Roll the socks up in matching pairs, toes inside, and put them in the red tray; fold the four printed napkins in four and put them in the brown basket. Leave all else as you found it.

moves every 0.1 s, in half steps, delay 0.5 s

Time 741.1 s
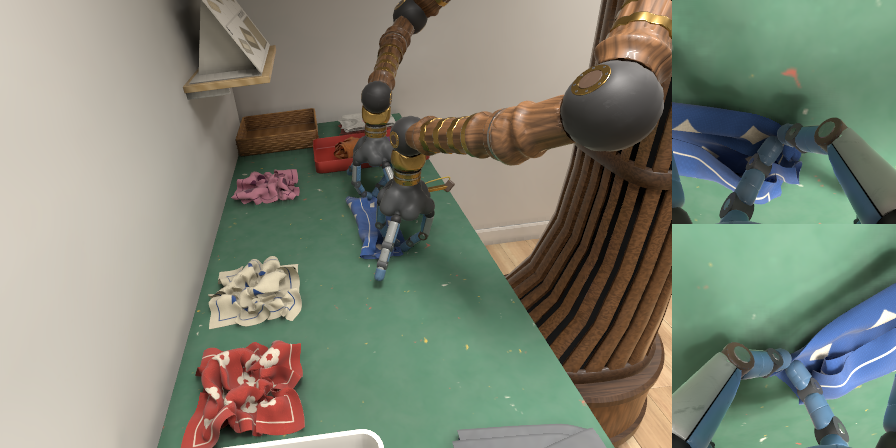C531 R510655542491599496411490455000t500497674i646500658m500516676r354500658e554551637 L523656474493600504588508454000t500504675i646500658m500485675r354500657e580549389

R506480502504492496500 L504480502498506496500m500510494
R504478500504492496500m500490494 L502478502
R504478498502494496500 L500478502500504498500
R506478500502494496500 L500478500498504496500
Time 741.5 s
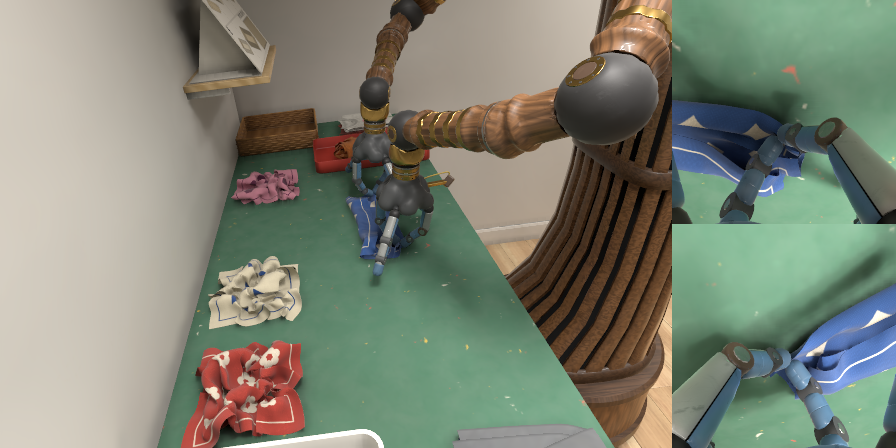C531 R511651542494600497413493450000t500496675i646500658m500515675r354500658e551547636 L522651475495600502587506451000t500505675i646500658m500485675r354500657e577546389

R506478500502492496500 L502478502498504496500
R506480500504492496500 L502480502498506496500
R506480500504494496500 L502482502
L502488502
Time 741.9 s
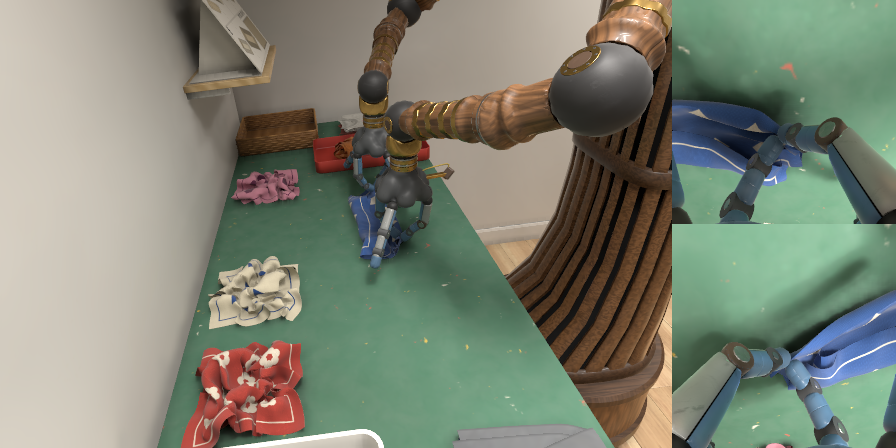C531 R512647542497600498416496445000t500496675i646500658m500515675r354500658e549544636 L523647475497600502585503448000t500505675i646500658m500486675r354500657e575543388

R502496500500498498500 L502494502
hold
hold
hold
